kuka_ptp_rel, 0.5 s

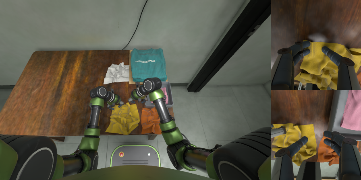R joints -21 1 110 37 -96 107, 446 -18 103, 10 0 -99, 18 -98 2, 40, tips 0 -29 145, 12 28 146, -12 28 147. L joints -2 -5 102 38 -90 102, 441 142 17, 0 1 -100, 13 -99 -1, 29, tips 0 24 145, 12 -22 147, -12 -22 147. Torso joints 621. Base. Head 0 60. Camera 99 0 859, 50 0 -87, 0 -100 0

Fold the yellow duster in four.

R: GRIP(40.0)
L: PTP_REL {A1 -1.25, A2 0.12, A3 -0.15, A4 -0.17, A5 0.78, A6 0.96}
L: GRIP(12.0)
L: SET_thumb({thumb_x 0.0, thumb_y -5.6, thumb_z 0.8})
L: SET_index({index_x 0.0, index_y 6.7, index_z 0.0})
L: SET_middle({middle_x 0.0, middle_y 7.9, middle_z -0.1})
